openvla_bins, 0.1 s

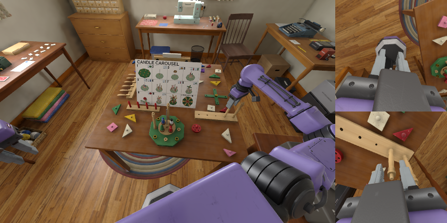R 373 -41 699, 0 61 79, 87 -39 30, 38. L -440 134 373, 0 62 79, 61 -63 49, 27. Base. Camera 1426, 0 -61 -79

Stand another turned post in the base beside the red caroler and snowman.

128 128 128 128 128 128 24 128 128 128 128 128 128 73 128 128 128
